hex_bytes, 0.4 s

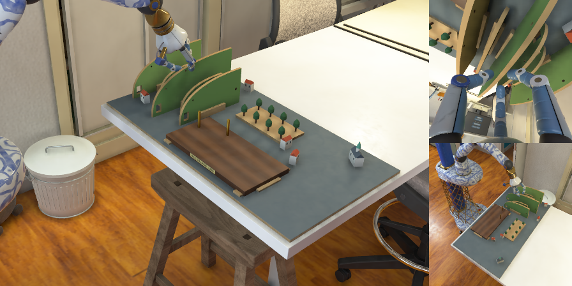R -56 724 1494, 38 87 32, -65 0 76, 28, tips 0 -22 147, 19 11 146, -19 11 146. Base. Camera 864, 2 55 83, 100 -4 0

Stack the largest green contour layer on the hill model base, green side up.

8017F585F800800800CC8800800800800800800800800800800800800
